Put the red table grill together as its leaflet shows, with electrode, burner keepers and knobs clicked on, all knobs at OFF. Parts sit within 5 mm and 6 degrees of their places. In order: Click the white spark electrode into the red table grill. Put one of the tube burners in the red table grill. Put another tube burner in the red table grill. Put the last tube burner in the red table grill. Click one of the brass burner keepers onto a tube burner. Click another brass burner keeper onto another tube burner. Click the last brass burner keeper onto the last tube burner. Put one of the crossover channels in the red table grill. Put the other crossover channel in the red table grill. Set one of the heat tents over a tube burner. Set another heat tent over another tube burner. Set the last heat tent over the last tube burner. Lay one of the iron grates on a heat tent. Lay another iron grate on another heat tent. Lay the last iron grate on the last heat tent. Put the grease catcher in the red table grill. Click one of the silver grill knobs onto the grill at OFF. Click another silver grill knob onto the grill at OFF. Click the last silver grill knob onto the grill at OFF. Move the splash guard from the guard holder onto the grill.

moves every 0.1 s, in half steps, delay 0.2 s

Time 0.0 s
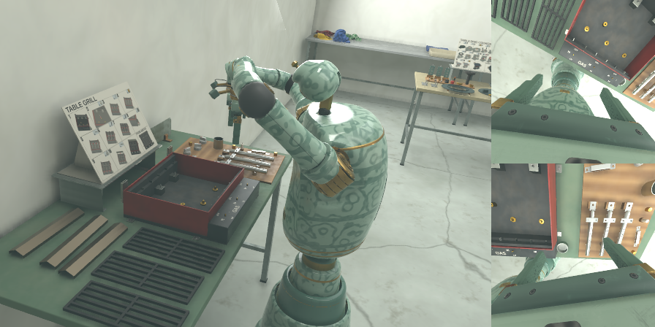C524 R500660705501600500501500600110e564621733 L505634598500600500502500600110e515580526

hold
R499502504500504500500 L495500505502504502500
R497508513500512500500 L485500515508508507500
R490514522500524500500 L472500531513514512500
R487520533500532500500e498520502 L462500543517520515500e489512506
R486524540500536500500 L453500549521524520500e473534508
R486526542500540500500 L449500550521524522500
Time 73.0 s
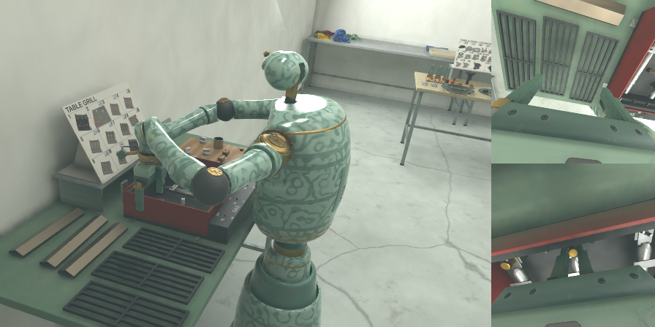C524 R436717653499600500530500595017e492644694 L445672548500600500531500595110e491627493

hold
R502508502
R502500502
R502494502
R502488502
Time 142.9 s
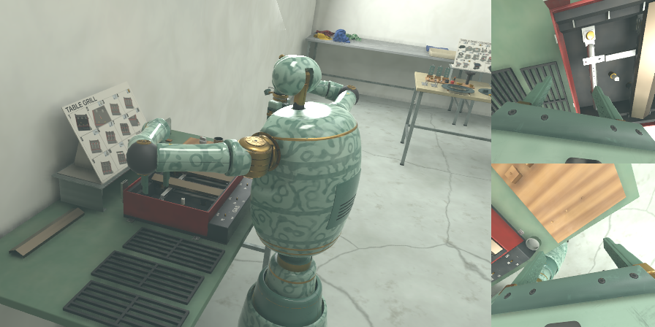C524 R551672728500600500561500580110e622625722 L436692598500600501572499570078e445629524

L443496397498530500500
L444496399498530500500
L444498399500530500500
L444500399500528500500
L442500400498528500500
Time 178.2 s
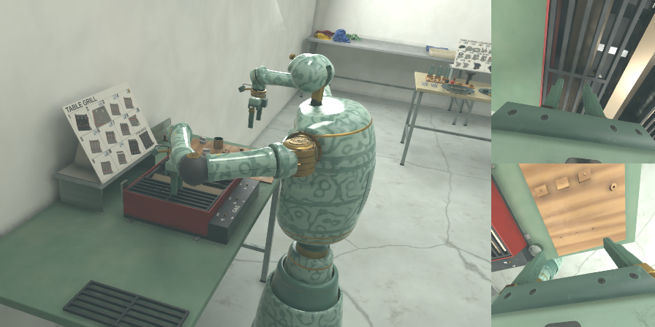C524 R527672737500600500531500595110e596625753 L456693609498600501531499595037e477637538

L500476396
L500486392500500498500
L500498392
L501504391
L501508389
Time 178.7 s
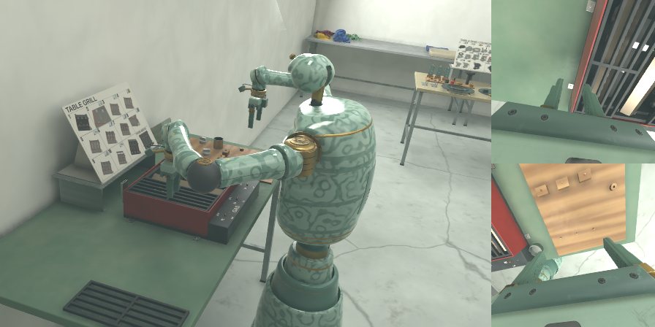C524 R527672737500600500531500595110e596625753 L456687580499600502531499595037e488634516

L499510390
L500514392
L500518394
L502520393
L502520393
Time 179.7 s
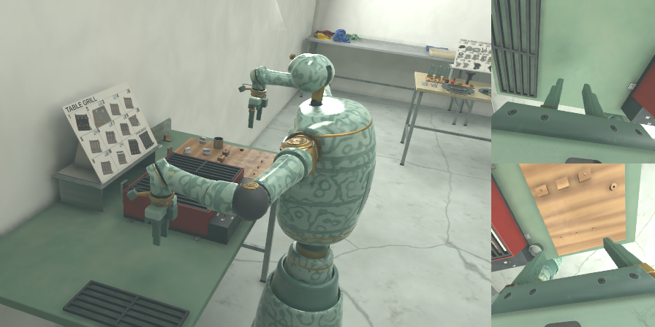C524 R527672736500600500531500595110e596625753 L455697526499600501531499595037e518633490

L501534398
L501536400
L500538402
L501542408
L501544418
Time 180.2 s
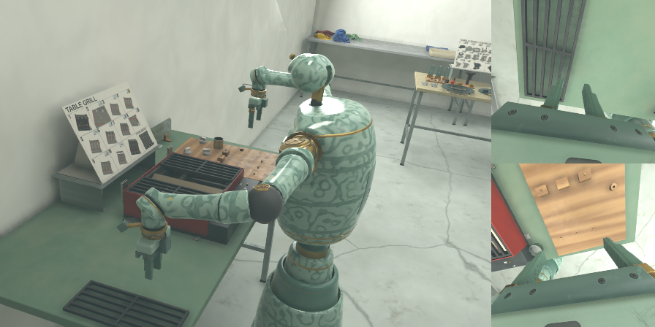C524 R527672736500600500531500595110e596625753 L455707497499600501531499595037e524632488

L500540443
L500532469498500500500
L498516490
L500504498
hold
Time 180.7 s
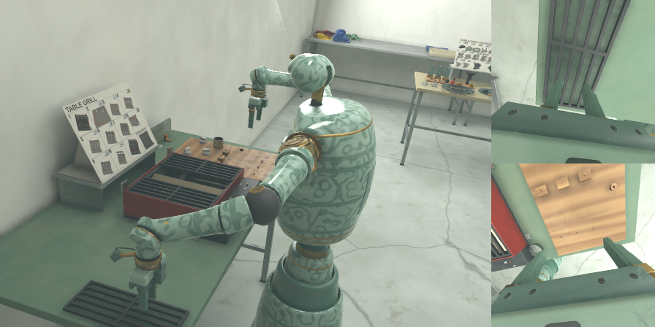C524 R527672736500600500531500595110e596625753 L454715486499600501531499595037e522634488

hold
hold
L489508504
L475520509
L460532513
L452538514
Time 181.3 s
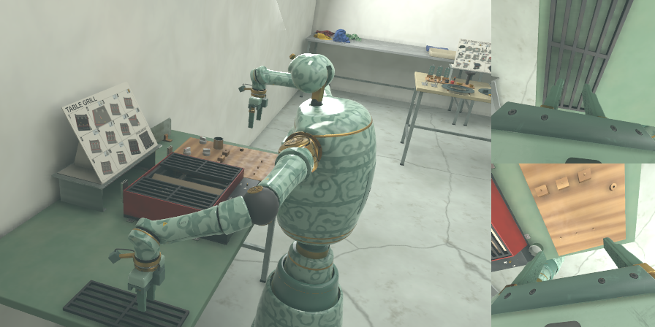C524 R527672736500600500531500595110e596625753 L451718488499600501531500595037e520635490

L460540513
L475540509
L485528505e477512515
L487516505498500502500e484500512
Le491502504
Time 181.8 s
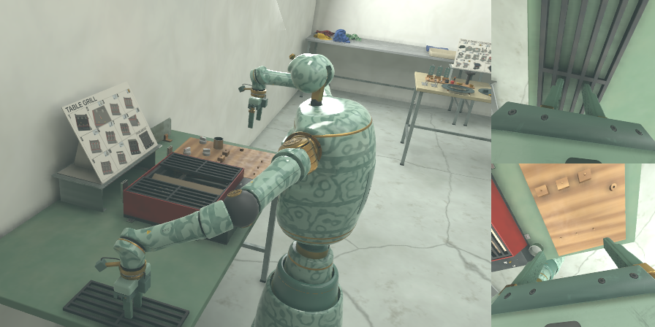C524 R527672736500600500531500595110e596625753 L443727490499600501531499595037e509642496

hold
L498500500500500500500
hold
hold
L498500502500500502463
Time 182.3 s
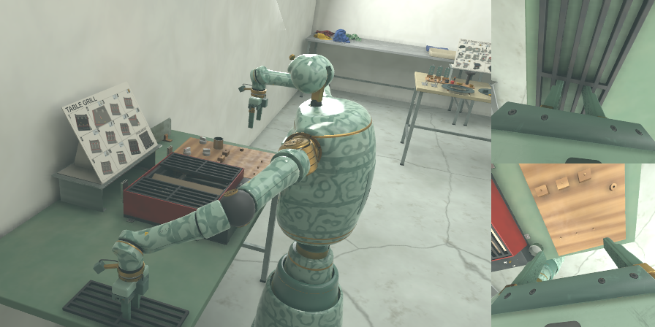C524 R527672736500600500531500595110e596626753 L442728490499600500531500595037e508642497

hold
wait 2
L498496502
L498482502
L499464504
L503442522
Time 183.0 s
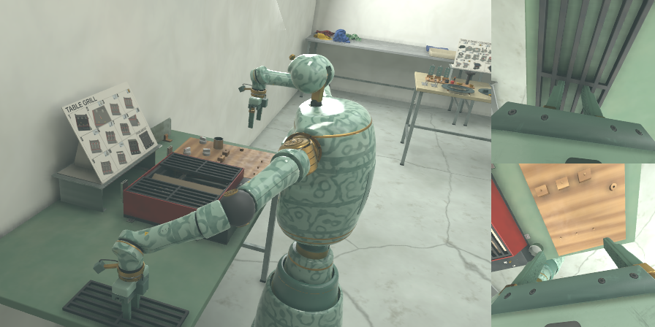C524 R527672736500600500531500595110e596626753 L442728490499600500531500595032e508642496

L508426545
L511428573
L513440591
L515450601
L516454605
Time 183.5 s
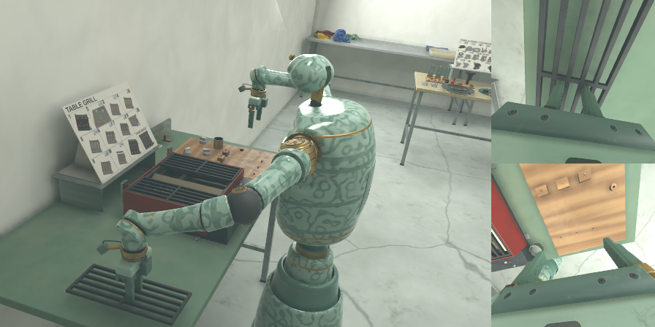C524 R527672736500600500531500595110e596626753 L445713504499600499530501595032e513637493

L515458607
L517462609
L517464611502502500500
L517464611e466496522
L515466611e464496524
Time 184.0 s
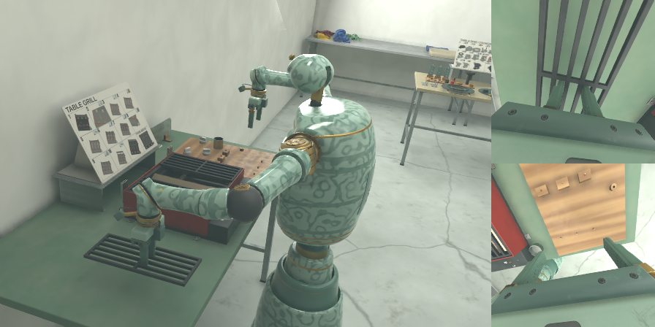C524 R527672736500600500531500595110e596626753 L449705531500600499530501595032e511636494

L517466611e459496529
L519470610e453496537
L517470611e451496541
L517470609e449496548
L519472608e448496554
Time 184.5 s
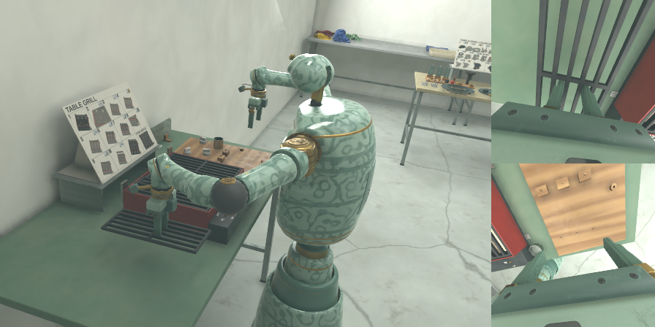C524 R527672736500600500531500595110e596625753 L453700556500600499530501595032e499636503

L519474608e446494563
L517474611e447490567
L517476609e448488574
L519478608e452488582
L519478608e458488582
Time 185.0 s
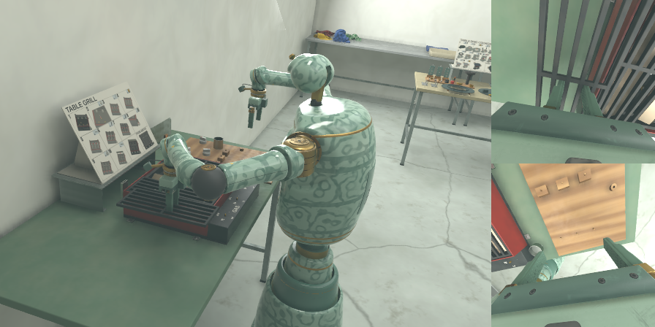C524 R527672736500600500531500595110e596626753 L458695585500600500530500595032e485634521

L519480608e462488590
L519482608e468488591
L519486608e474490598
L519488608e480492600
L519492608e487496603
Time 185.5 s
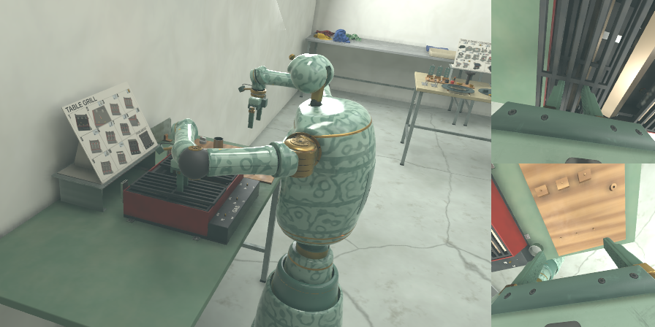C524 R527672737500600500531500595110e596625753 L463692614500600500530500595032e475632545

L518498603e494500597
L516506593e500506588
L512512565e503510563
L506514538e504512536
L501506512e502508512
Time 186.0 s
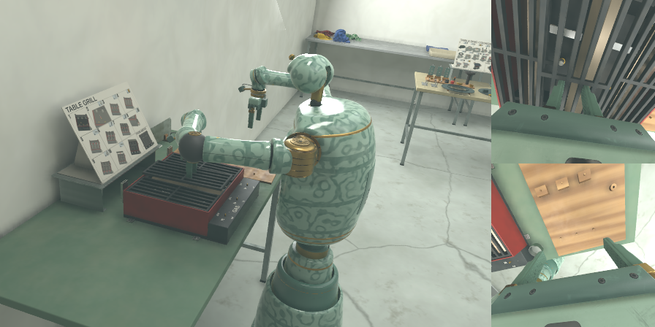C524 R527672737500600500531500595110e596626753 L468694640501600500530500595032e474633569

Le500500502
L500490498
L502492498500500502500
hold
L500492498501500504500
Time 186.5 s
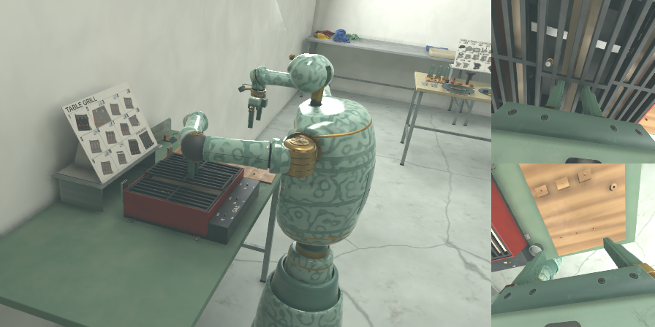C524 R527672737500600500531500595110e596625753 L468696643500600500531500595032e474635571

L496494501
L492498502501500504500
L496504501501500504500
L500508500
L502508498
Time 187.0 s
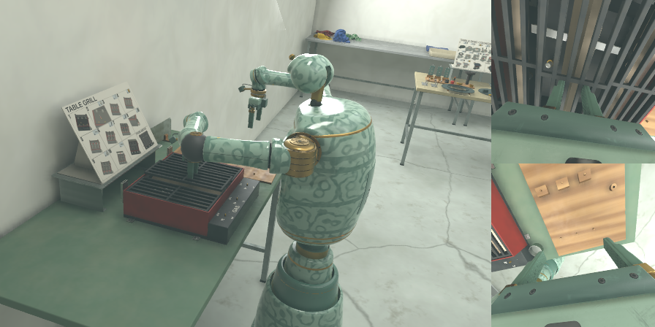C524 R527672737500600500531500595110e596625753 L467698643498600500531500595032e475636571

L502506498
L502506500
L502506500
hold
hold
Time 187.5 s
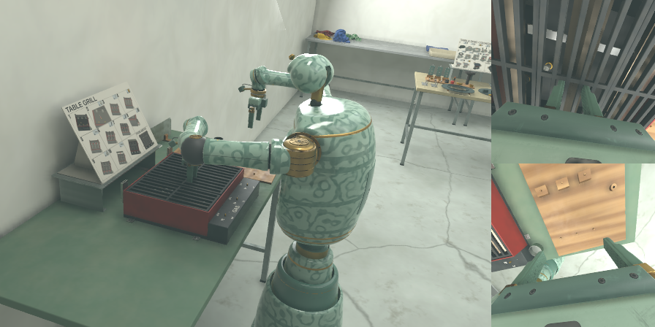C524 R527672737500600500531500595110e596625753 L467702644498600501531500595032e475638571

hold
R504500509500494500500 L502502498500500500510
R508502521500486500462 L502500498500500500505
R510512537500476500500 L502486500
R512522547500470500500 L501466496
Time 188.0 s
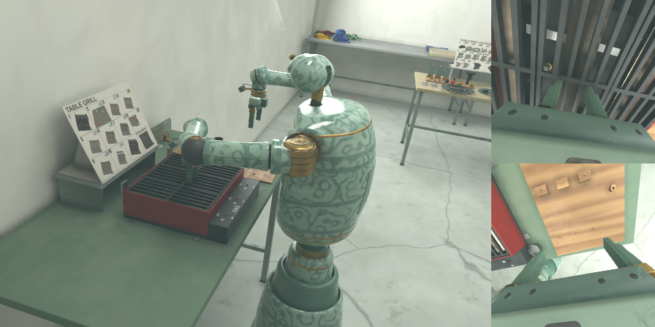C524 R528673739500600500525500597080e597626753 L467702643498600501530500595037e475639571

R513530552500466500500 L501452475
R516532554502464500500 L500446451
R514534554502464500500 L501446426
R514534554502464502500 L499450410500500498540
R514536554500464502500 L500456402500500498540
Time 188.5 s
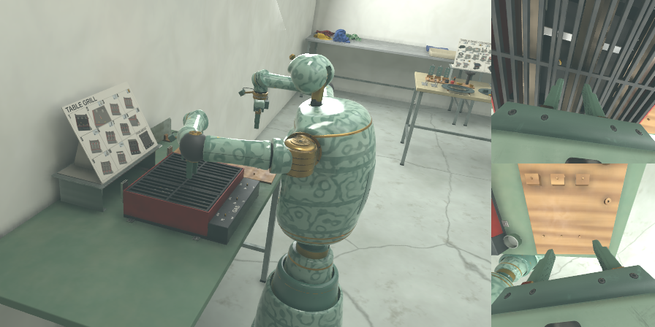C524 R531681754500600500493500600072e602630753 L467689632497600501531500595039e474631562

R514538554500464500500 L501460398498500498540
R514540554502464500500 L500464396498500498533
R514542554502464502500 L500468396
R513542552502464502500 L500470394
R512540547502468500500 L502470393
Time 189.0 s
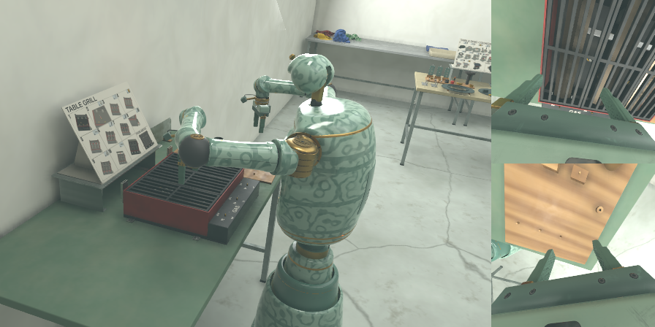C524 R535692768500600500461500592072e605632753 L466680605497600501531500595110e478624536

R507534535502476500500 L502472393
R505524522500486500500 L500474394
R502512510500494502500 L500476392
L500478392499500496500
L501482391
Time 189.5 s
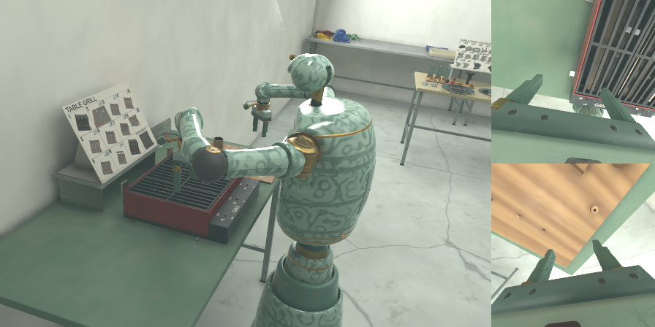C524 R536699775500600499447501585072e604632753 L466673580497600501531500595110e492623512

L501486391498500498500
L500492396
L500498404
L502506430
L501514457
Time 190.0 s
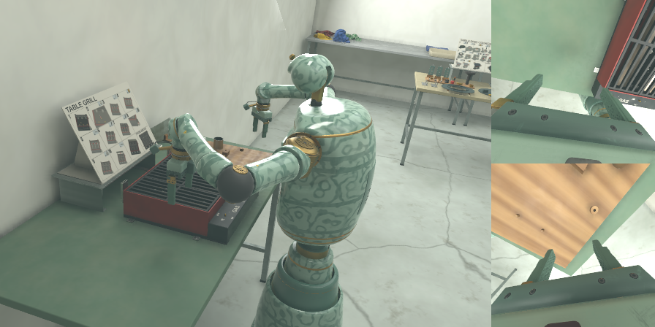C524 R536699775500600500447500585072e604632753 L466671551498600501531500595110e509627496

L500510480
hold
hold
hold
B499499502
B497495506
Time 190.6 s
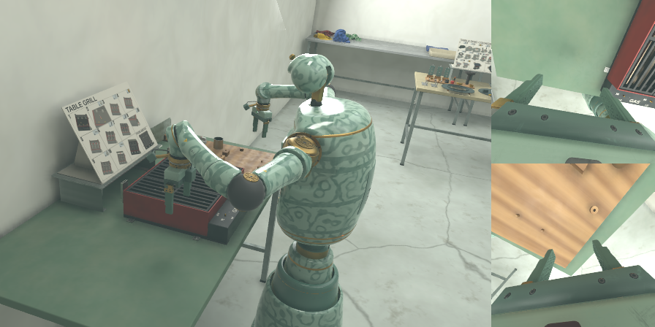C524 R536699775500600500447500585072e604632753 L466672548499600500531500595110e513628493

B495490511
B492486518
B489481524
L502500500 B486476530
B484471535
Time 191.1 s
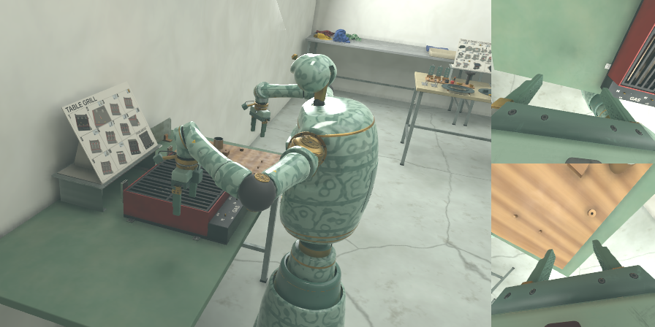C524 R533699776500600500443500582072e602632758 L474672546499600500526500597110e524628494

B482467540
B481464545
B479461549
B478458551
B477456553
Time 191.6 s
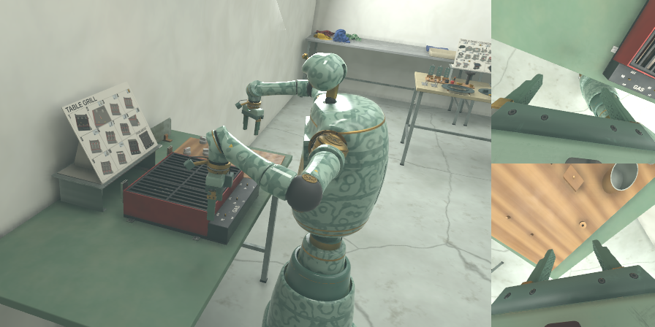C524 R523699781500600500431500572072e594632773 L499673544499600500511500599110e556628500

B476455555
B476454557
B476454557
B476454556
B476456554
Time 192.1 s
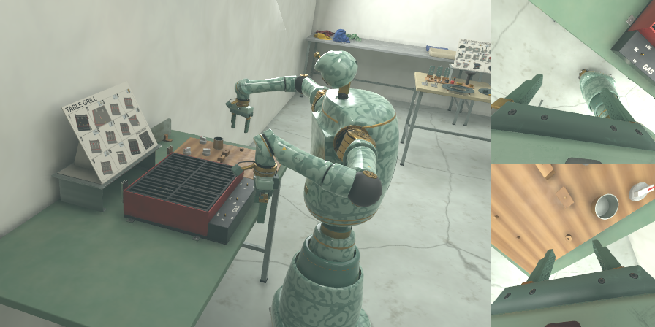C524 R507699784500600500417500555072e579632790 L537672548499600500488500599110e598628516

B477458551
B479460549
B480463546
B482466541
B484470536
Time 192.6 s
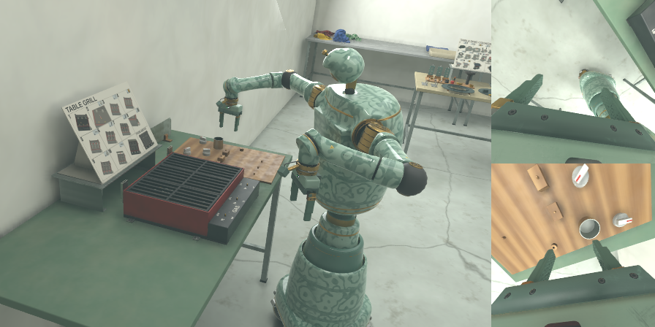C524 R495699784500600500409500541072e564632803 L563672556499600499472500596110e633628537

B486475531
B488480526
B491484520
B494489513
B497494507
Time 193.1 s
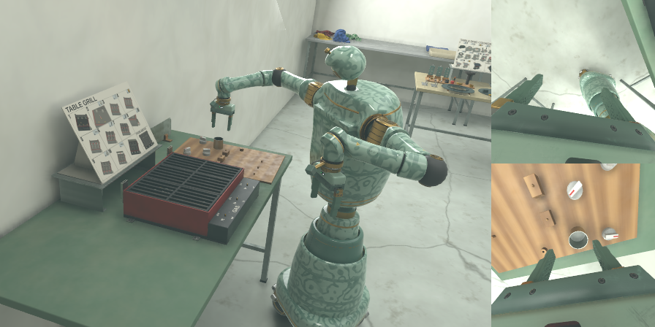C524 R488699783500600500405500531072e553632810 L580672564499600499462500592110e651628552

hold
hold
hold
hold
R500518510
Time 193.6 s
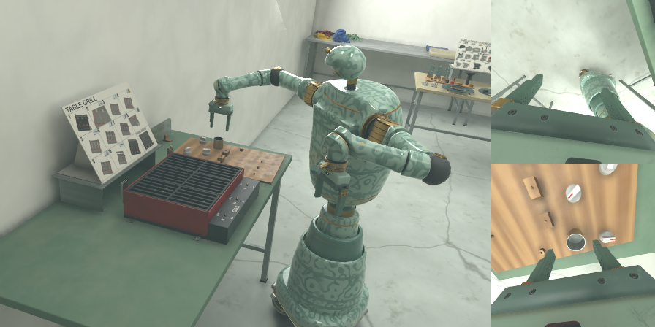C524 R487699783500600500404500530072e552632810 L582672565499600499461500592110e653628554

R500536518
R500540520502502500500
R499534516
R500518510
hold
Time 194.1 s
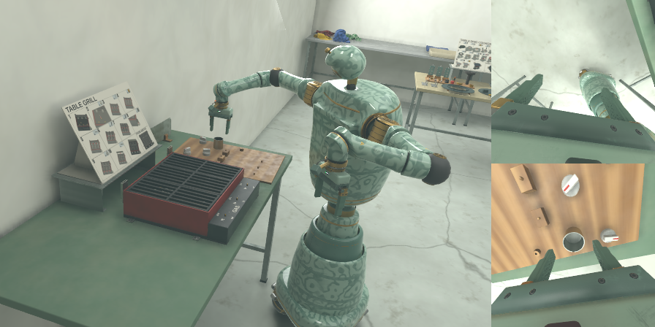C524 R486707787500600501405500530072e552633810 L581672565499600499461500592110e653628554

hold
hold
R502514498
R502528498
R502538500
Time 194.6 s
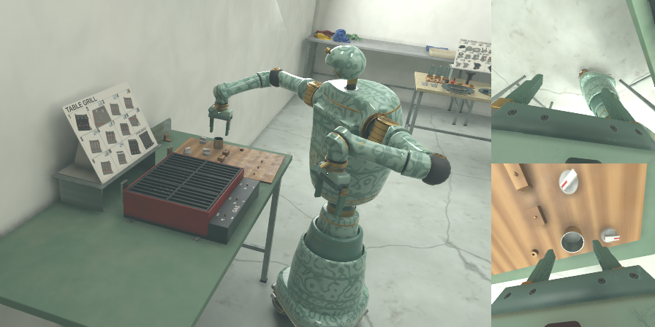C524 R487709787500600501405500530072e552633810 L582672565499600499461500592110e653628554

R500540500
R500534500
R500524500498500500500
R502512500
hold
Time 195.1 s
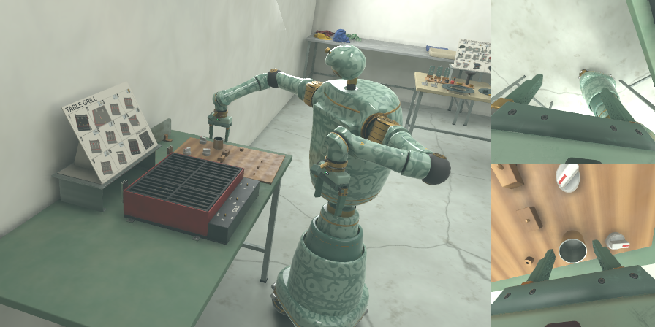C524 R487717787500600500405500530072e549635808 L581672565499600499461500592110e653628554

hold
hold
R500498500500500500460
R500498500500500500460
R500498500500500500460
R500500500500500500490
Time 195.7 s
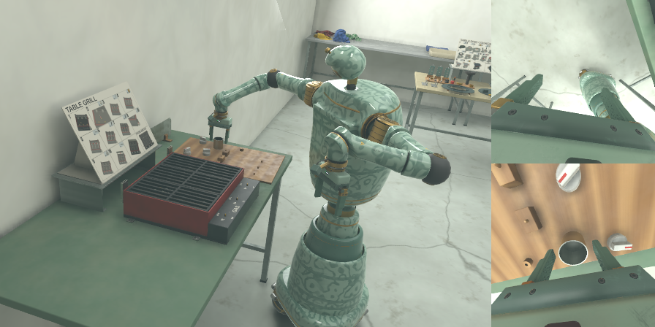C524 R487718787500600500405500530049e549635808 L581672565499600499461500592110e653628554

R502488498500500500490
R503470497500500500490
R508450482
R519438455
R530440430
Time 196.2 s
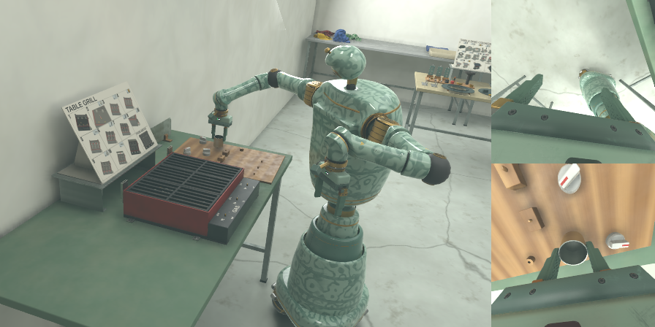C524 R487712785500600500405500531049e551634810 L581672565499600499461500592110e653628554

R537450416
R542460407
R543470403
R544476401
R544480399e462488475
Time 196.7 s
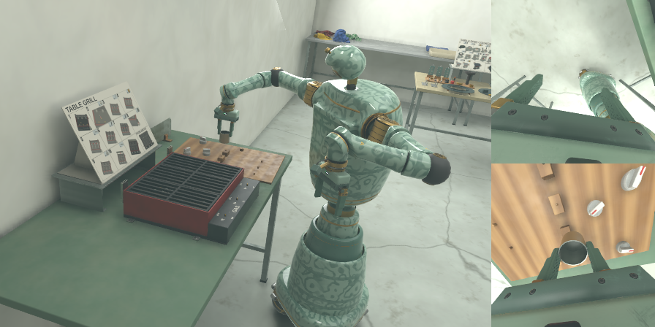C524 R497699761500600500405500530049e550633809 L582672565499600499461500592110e653628554

R544484399e456484468
R544486399
R544488399
R544492399
R544494399
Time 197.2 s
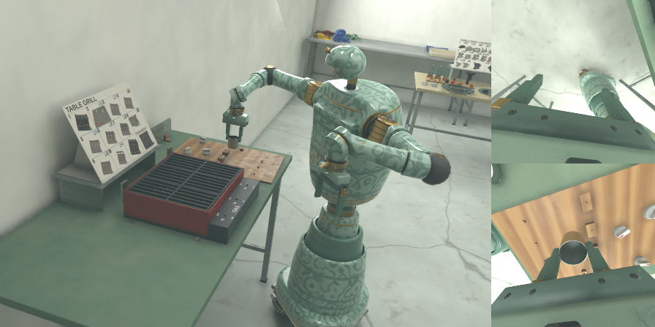C524 R508696734500600501405500531049e539629800 L581672565499600499461500592110e653628554

R544496399
R545498396e442480418
R544500397
R544504399
R544506399
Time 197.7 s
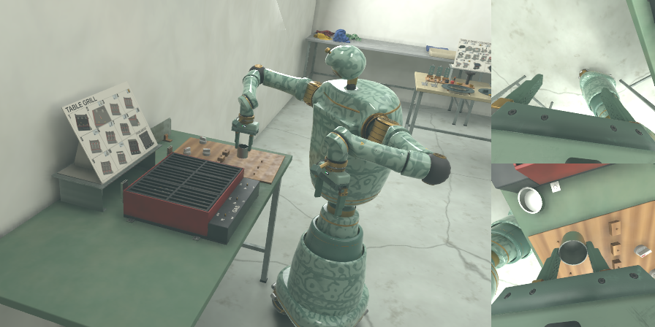C524 R518695710500600501405500530049e523625780 L581672565499600499461500592110e653629554

R543512403
R540518408
R533522425
R520524451
R509520476
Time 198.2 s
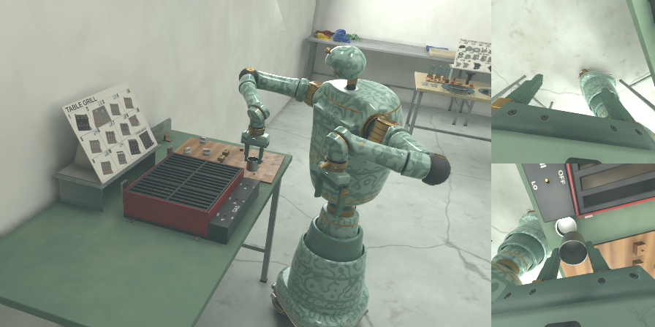C524 R528699686500600501405500530049e515625754 L581672565499600499461500592110e653628554

R503510493
hold
hold
hold
R500514500501500506500
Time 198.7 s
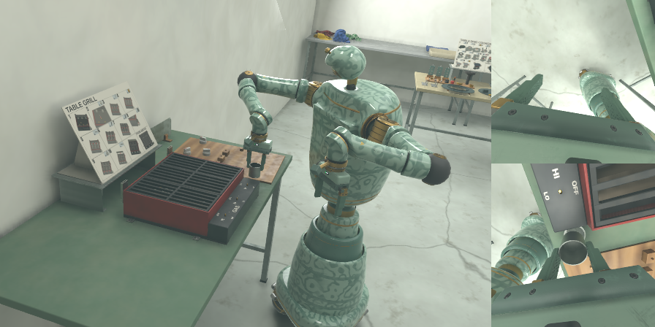C524 R530702683500600500405500530049e514627751 L582672565499600499461500592110e653629554

R498530502502500510500
R499540504505498513500
R498542502505498513500
R500536502502500510500
R500526502501500506500
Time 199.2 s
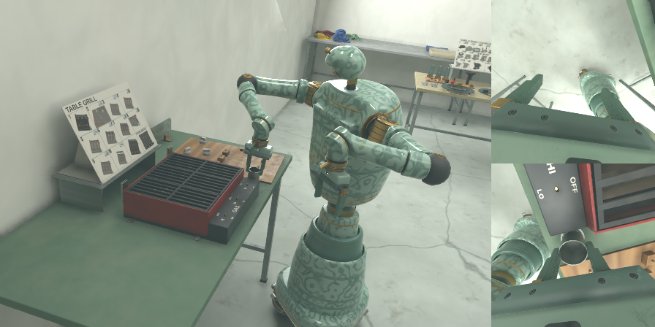C524 R529710684492600503405491529049e513630747 L582672565499600499461500592110e653629554

R503514503
R502506502500500500500
R502502498499500496500
R501500496498500492500
R498502498496500489500
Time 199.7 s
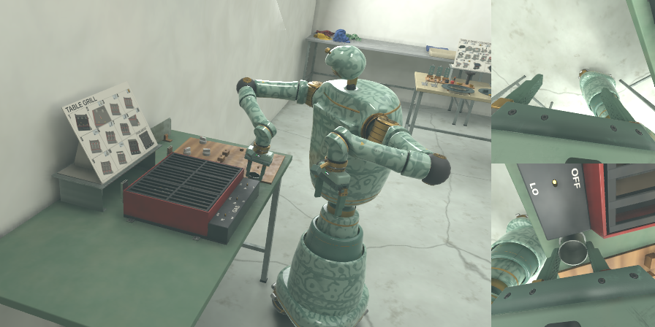C524 R529714684491599504405490529049e513633746 L582672565499600499461500592110e653629554

R497506503495500487500
R497516505496500489500
R498524502496500493500
R500524500
R500518500
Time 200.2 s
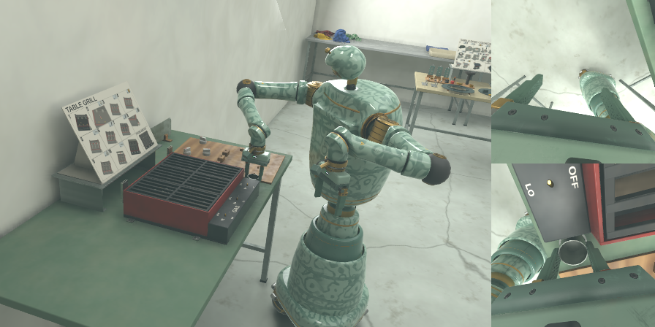C524 R529717684500600500404500529049e514637750 L581672565499600499461500592110e653629554

R500510500500500500500
hold
hold
R500504502500500500515
hold
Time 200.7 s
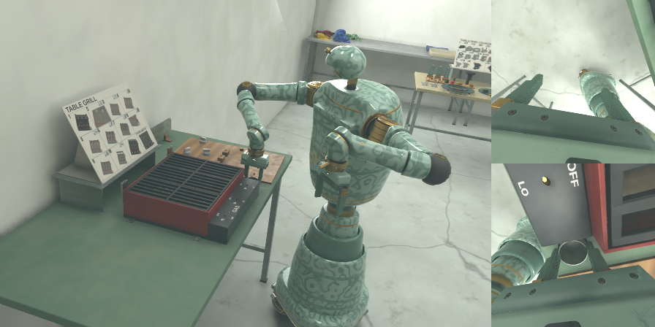C524 R529719684501600500405501530049e514638750 L582672565499600499461500592110e653628554

hold
hold
R502496500
R500482500
R498466500
R492450502
